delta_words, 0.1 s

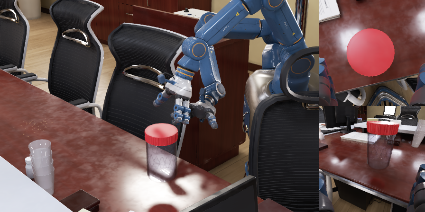R 110 752 1570, -43 16 -89, -90 0 43, 115, tips 0 -80 111, 15 76 115, -15 76 115. L 20 637 1419, -39 89 -24, -53 0 85, 115, tips 0 79 111, 15 -75 115, -15 -75 115. Camera 873, -1 40 92, 100 2 0

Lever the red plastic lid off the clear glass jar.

R down 1i500503498m500503498 L left 1 down 5 near 1i500497497m500497497
